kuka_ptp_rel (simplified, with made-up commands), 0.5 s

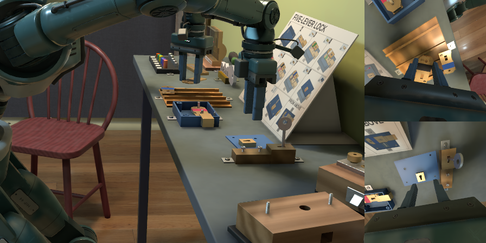R joints 119 34 -124 85 -65 77 36, 524 -210 87, 1 0 -100, 9 -100 0, 42. L joints 116 43 -117 103 -73 78 102, 459 204 64, 0 0 -100, -75 67 0, 36. Torso joints 310. Base. Camera 153 -1429 438, 17 94 -29, 99 -16 5

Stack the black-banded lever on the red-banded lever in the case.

L: PTP_REL {A1 -4.24, A2 -6.34, A3 6.03, A4 -1.39, A5 -1.33, A6 1.49, A7 -41.93}
L: GRIP(0.6)
